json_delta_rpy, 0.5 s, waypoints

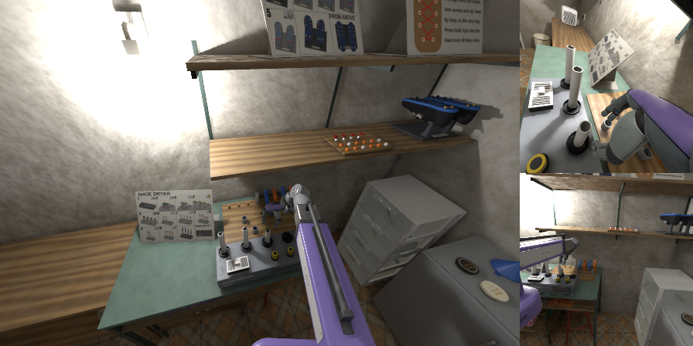R 580 143 210, -26 10 -96, 47 88 -4, 45, tips 15 18 122, 24 77 123, 7 78 123, -9 31 79, -18 32 70. Base. Camera 43 174 922, 80 2 -60, 3 -100 0

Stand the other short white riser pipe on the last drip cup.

{"arm": {"position": {"x": 194.7, "y": 51.6, "z": -27.7}, "rotation": {"roll": -3.6, "pitch": -9.1, "yaw": -12.9}, "thumb": {"thumb_x": 0.1, "thumb_y": -0.3, "thumb_z": 0.0}, "index": {"index_x": 0.0, "index_y": 0.1, "index_z": 0.0}, "middle": {"middle_x": 0.0, "middle_y": 0.1, "middle_z": 0.0}, "ring": {"ring_x": 0.0, "ring_y": -0.1, "ring_z": -0.6}, "little": {"little_x": 0.2, "little_y": 0.3, "little_z": 0.9}}, "base": {"forward": 0.0, "left": 0.1, "turn_left": 0.0}}
